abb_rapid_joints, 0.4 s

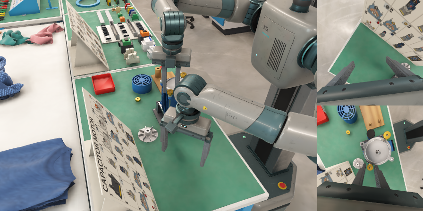R joints 102 9 -86 88 102 -96 -163, 586 47 1023, 0 0 -100, -89 46 0, 32. L joints 97 47 -91 97 95 -93 -85, 631 292 949, 1 0 -100, 71 -71 1, 122. Torso joints 636. Base. Camera 878 769 1621, -24 -71 -66, -95 32 0
T_ROB_R: MoveAbsJ [102.1,9.4,-86.4,87.7,101.8,-95.8,-163.5], vmax, fine, tool0;
T_ROB_R: g_MoveTo 31.9;
T_ROB_L: MoveAbsJ [96.6,46.8,-90.6,97.0,94.7,-93.2,-84.8], vmax, fine, tool0;
T_ROB_L: g_MoveTo 121.5;
Set_torso [635.5];
Set_base [0.0,0.0,0.0];

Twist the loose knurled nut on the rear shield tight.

T_ROB_R: MoveAbsJ [104.4,9.5,-89.7,88.0,103.7,-93.0,-116.0], vmax, fine, tool0;
T_ROB_R: g_MoveTo 0.0;
Set_base [-0.1,0.2,0.0];
